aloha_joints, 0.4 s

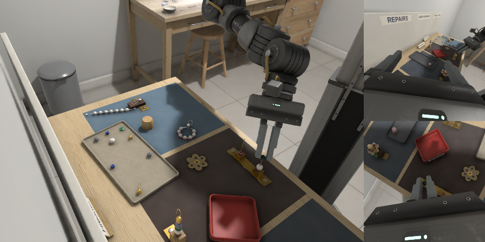R joints 6 30 -59 117 11 -64 -148, 403 -113 73, 57 25 -79, 40 -92 0, 12. L joints 67 46 -118 64 28 51 -107, 604 259 214, 24 -94 -24, -97 -23 -7, 110. Torso joints 945. Base. Camera 842 -10 507, -61 -46 -65, -63 77 4
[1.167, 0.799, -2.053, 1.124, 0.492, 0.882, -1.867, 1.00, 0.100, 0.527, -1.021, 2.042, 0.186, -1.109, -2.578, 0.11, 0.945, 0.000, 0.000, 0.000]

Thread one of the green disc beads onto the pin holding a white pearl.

[1.167, 0.799, -2.053, 1.123, 0.492, 0.882, -1.867, 1.00, 0.094, 0.517, -1.041, 1.970, 0.211, -1.039, -2.587, 0.00, 0.945, 0.000, 0.000, 0.000]
